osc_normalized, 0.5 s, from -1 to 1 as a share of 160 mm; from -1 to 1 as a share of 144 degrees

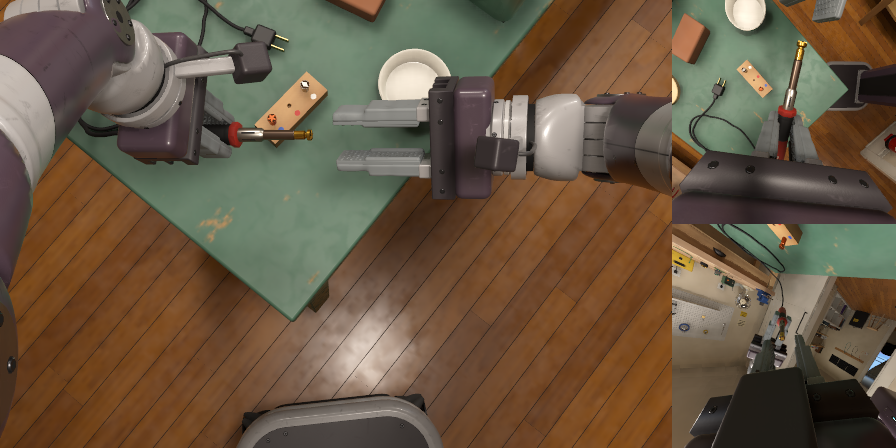R 517 -48 176, 17 95 -26, -84 0 -55, 31. L 542 76 149, -4 -26 -97, -98 18 -1, 19. Camera 339 -13 824, 16 -2 -99, -11 -99 0

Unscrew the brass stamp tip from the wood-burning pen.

[0.050, 0.061, -0.036, -0.010, -0.062, 0.013, 0.47, 0.000, 0.000, 0.000, 0.000, 0.000, 0.000, 1.00]
